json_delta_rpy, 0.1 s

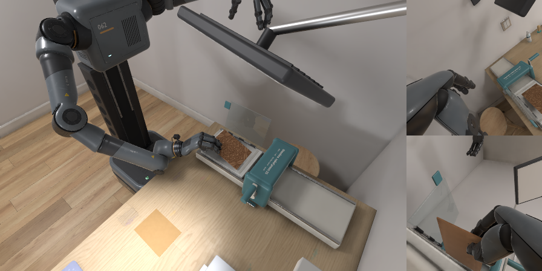R 628 -22 91, 77 52 -36, 30 20 93, 0, tips 17 41 123, 24 55 125, 6 53 124, -13 51 120. L 569 197 484, 0 0 -100, -100 0 0, 96, tips 17 13 122, 29 -106 123, 6 -107 125, -18 -107 121. Camera 958 -489 790, -44 51 -74, 77 63 -2

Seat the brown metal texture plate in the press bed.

{"right": {"position": {"x": 0.9, "y": 3.4, "z": -0.1}}}
